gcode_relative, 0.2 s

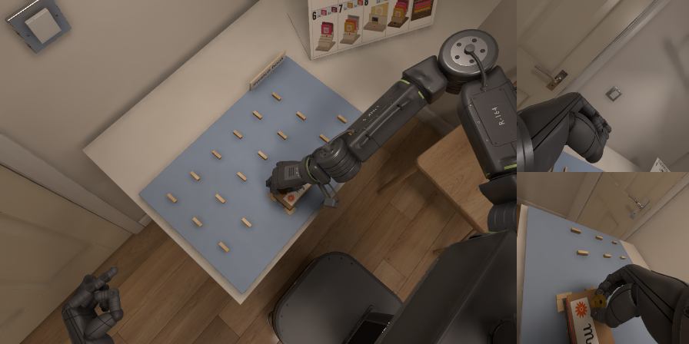R 442 -59 46, -1 -1 -100, 77 64 -1, 17, tips 12 24 104, 20 53 105, 5 54 105, -9 35 47, -18 35 43. L 504 290 340, 25 -97 1, -97 -25 1, 0, tips 18 -37 67, 15 -40 105, 5 -37 63, -8 -34 56, -19 -32 50. Camera 342 179 868, 20 -26 -94, -74 -67 3

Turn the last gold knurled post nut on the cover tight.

T1 G91 G1 X-1.3 Y0.3 Z-1.1 A0.3 B0.2 C-19.0 S2.0
T2 G91 G1 X-0.4 Y0.2 Z0.1
